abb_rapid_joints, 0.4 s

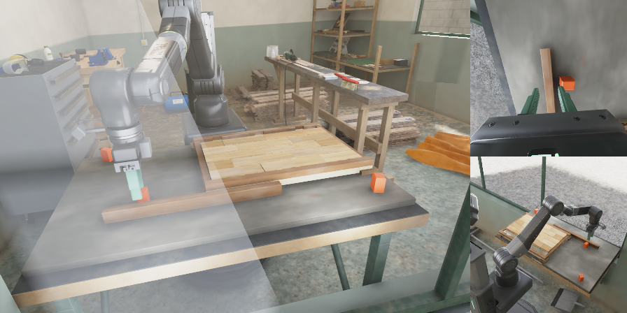R joints 17 58 47 0 75 -106, 687 -260 881, 0 0 -100, -100 1 0, 38. Torso joints 400. Base. Camera 1297 -157 1226, -88 18 -43, 22 97 -5
MoveAbsJ [17.0,58.2,47.1,-0.1,74.5,-106.4], vmax, fine, tool0;
g_MoveTo 38.4;
Set_torso [399.6];
Set_base [0.0,0.0,0.0];

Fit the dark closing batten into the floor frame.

MoveAbsJ [15.7,57.3,48.9,-0.1,73.6,-105.1], vmax, fine, tool0;
Set_base [-0.1,-0.1,0.0];
